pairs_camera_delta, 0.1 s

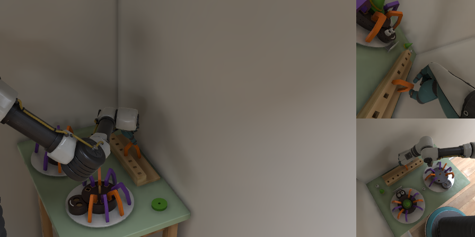R -173 80 1792, 29 65 70, -46 -55 70, 9, tips 15 30 124, 15 65 125, 6 43 74, -10 40 66, -22 39 59. Base. Camera 1156, 7 -84 -54

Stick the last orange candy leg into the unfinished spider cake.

position x=+0 y=+4 z=+3 rotation rx=+0.0 ry=+0.0 rz=-0.1 grip=+1 thumb thumb_x=+0 thumb_y=+0 thumb_z=+0 index index_x=+0 index_y=+0 index_z=+0 middle middle_x=+0 middle_y=+0 middle_z=+0 ring ring_x=+0 ring_y=+0 ring_z=+0 little little_x=+1 little_y=-1 little_z=+0 | base forward=+0 left=+0 turn_left=+0.0
